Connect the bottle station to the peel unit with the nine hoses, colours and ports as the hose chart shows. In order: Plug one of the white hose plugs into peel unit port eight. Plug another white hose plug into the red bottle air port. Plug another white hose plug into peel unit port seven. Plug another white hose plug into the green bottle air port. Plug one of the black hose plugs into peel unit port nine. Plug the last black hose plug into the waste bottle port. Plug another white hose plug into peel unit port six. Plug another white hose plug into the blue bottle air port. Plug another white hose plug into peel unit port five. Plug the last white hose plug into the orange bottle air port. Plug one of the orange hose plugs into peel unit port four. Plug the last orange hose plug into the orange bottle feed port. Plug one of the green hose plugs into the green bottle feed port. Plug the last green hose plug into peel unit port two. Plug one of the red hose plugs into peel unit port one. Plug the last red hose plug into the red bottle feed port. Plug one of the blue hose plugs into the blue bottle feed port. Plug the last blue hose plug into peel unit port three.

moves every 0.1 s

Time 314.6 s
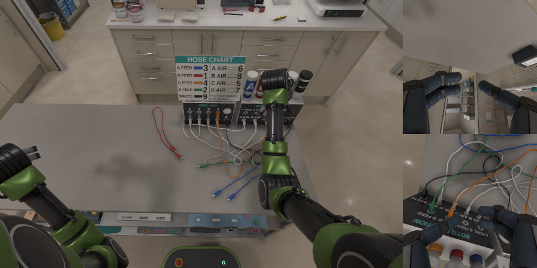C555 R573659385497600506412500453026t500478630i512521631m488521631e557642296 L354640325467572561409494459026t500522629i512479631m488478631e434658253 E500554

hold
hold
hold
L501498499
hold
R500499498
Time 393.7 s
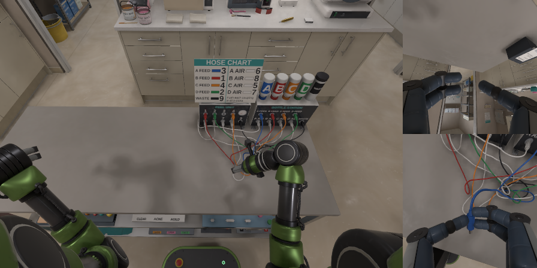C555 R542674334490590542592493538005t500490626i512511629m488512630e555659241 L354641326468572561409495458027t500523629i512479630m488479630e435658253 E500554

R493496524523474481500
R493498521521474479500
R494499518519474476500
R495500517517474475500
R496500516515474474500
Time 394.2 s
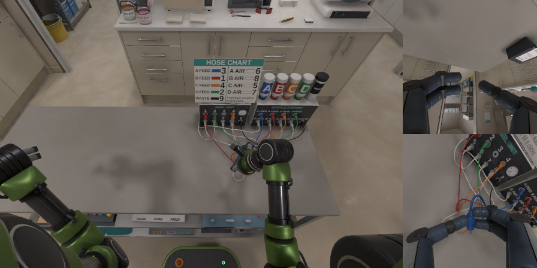C555 R539673346495574567558448562005t500490626i512511629m488512630e556659242 L354641326468572561409495458027t500523629i512479630m488479630e435658253 E500554

R496500515514474474500
R496500515512473473500
R496499514510473473500
R497499515507473472500
R497500514505473472500
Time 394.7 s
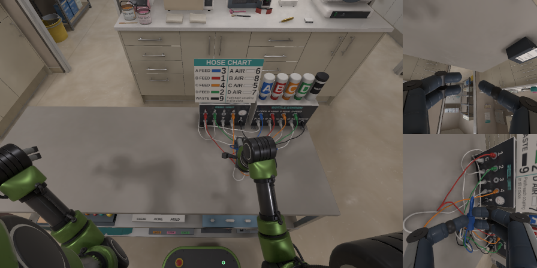C555 R537672353494565576504424565005t500490626i512511629m488512630e555659244 L354641326468572561409495458027t500523629i512479630m488479630e435658253 E500554

R496500515504473472500
R496499516502473472500
R496499517499473472500
R496499518496472472500
R495499520493472472500
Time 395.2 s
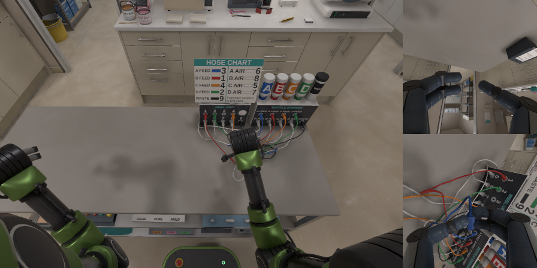C555 R535673361491569572447435554005t500490626i512511629m488512630e553659253 L354641326468572561409495458027t500523629i512479630m488479630e435658253 E500554

R495499521491472473500
R494499524488473475500
R494499526485473477500
R494499529482473479500
R493500531479473481500
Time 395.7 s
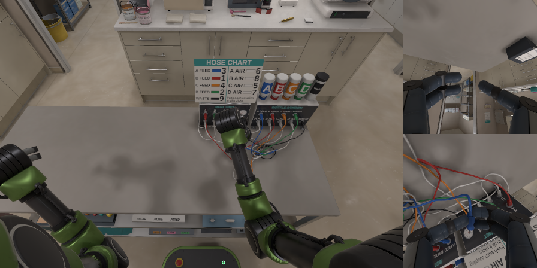C555 R532673372492585552410471533005t500490626i512511629m488512630e547654271 L355641326468572561409495458027t500523629i512479630m488479630e435658253 E500554

R492501534476474484500
R492503536473476488500
R493504537473479492500
R494507535475482496500
R495512532483482498500
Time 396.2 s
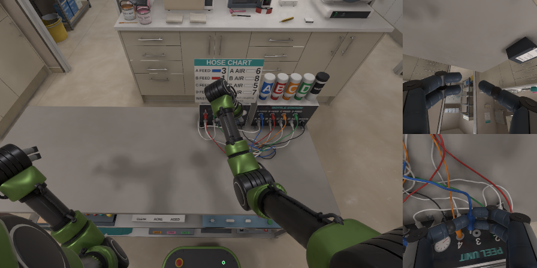C555 R529676387494599512400493507005t500490626i512511629m488512630e539640297 L355641325468572561409495458027t500523629i512479630m488479630e435658252 E500554

R497517529492482500500
R498520524498487500500
R500520518501493501500
R500514510
hold
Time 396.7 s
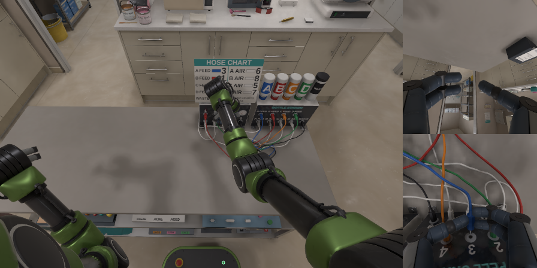C555 R528683396493600507401493492005t500490626i512511629m488512630e538631307 L355641325468572561409495458027t500523629i512479630m488479630e435658252 E500554

hold
hold
hold
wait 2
R501499500
hold
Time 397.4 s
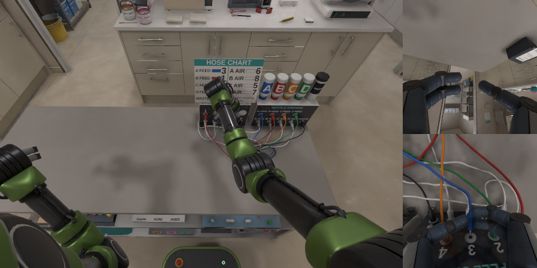C555 R528684396492599508401493492005t500490626i512511629m488512630e538631307 L355641325468572561409495458027t500523629i512479630m488479630e435658252 E500554

hold
hold
R502499502500499500500
R502499506500498500500
R502499508
R502499509
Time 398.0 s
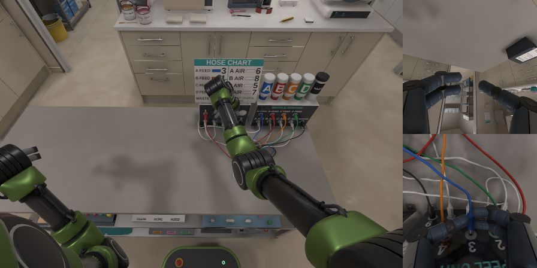C555 R528683398492599507401493491005t500490626i512511629m488512630e538630309 L355641325468572561409495458027t500523629i512479630m488479630e435658252 E500554

R501499508
R501500507
R501499508
R501499510
R502499512
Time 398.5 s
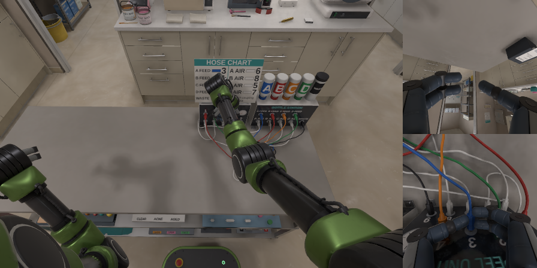C555 R528684402493599507401493490005t500490626i512512630m488512630e537626313 L355641326468572561409495458027t500523629i512479630m488479630e435658253 E500554

R502498513
R501498514
R501499511
hold
R502499509
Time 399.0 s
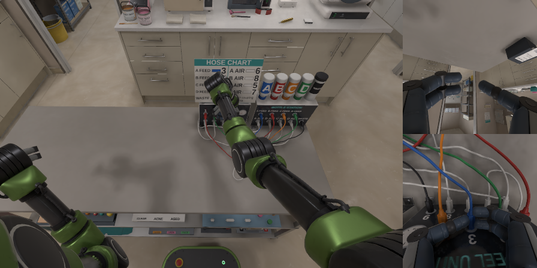C555 R528684404493600507401493490004t500491625i512512630m488513631e537623316 L355641326468572562409495458027t500523629i512479630m488479630e435658254 E500554

R502499505
R502499501
R501499498
R501499496
R501499495
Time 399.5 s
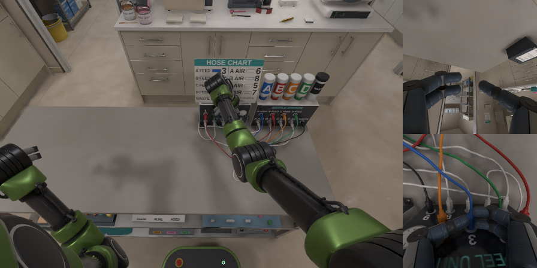C555 R528684402492599508401493490004t500491625i512512630m488513631e537625312 L355641326468572561409495459027t500523629i512479630m488479630e435658253 E500554

hold
hold
hold
R501498498t500514491i500486492
R502498499t500508495i500491494m500490493
R502496499t500497501i500501499m500500498
